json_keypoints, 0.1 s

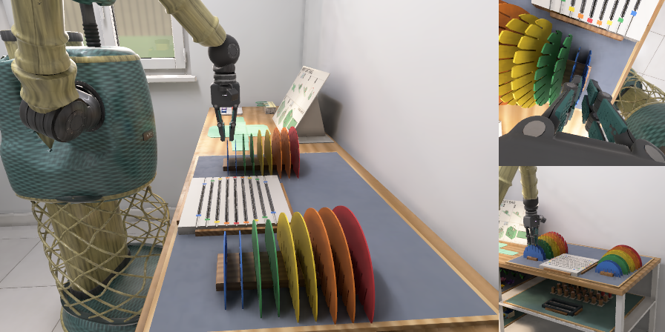R 508 -60 118, 0 0 -100, -96 -29 0, 13. Camera 781 -880 364, -22 90 -38, 97 24 -1
{"arm": {"points": [508.3, -59.3, 237.9, 524.0, -54.8, 117.9, 492.6, -64.2, 117.9]}}

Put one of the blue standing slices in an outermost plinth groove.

{"arm": {"points": [507.8, -60.6, 224.7, 523.8, -56.0, 104.7, 492.4, -65.5, 104.7]}}
